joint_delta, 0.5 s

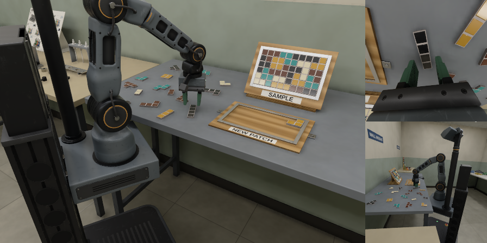R joints -8 0 128 0 52 -49, 379 43 42, 0 1 -100, -83 56 0, 41. Torso joints 381. Base. Camera -66 -810 500, 37 79 -50, 90 -43 -1

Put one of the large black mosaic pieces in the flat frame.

R503521516501462498500 B500500500
